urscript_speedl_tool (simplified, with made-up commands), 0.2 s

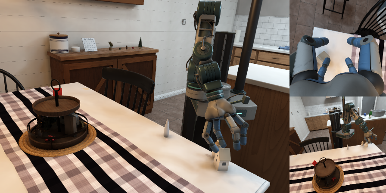R 316 402 679, 29 85 -45, -96 23 -19, 80, tips 0 -49 157, 50 0 158, 0 50 158, -50 0 158. Camera 544, 2 34 94, 100 -6 0

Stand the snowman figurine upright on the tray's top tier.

speedl(in_tool([-0.042, -0.025, -0.061, -0.13, 0.06, 0.39]), a=5)
rq_move(155)
set_thumb([0.000, 0.013, -0.004])
set_index([-0.023, 0.000, -0.007])
set_middle([0.000, -0.023, -0.007])
set_ring([0.024, 0.000, -0.007])
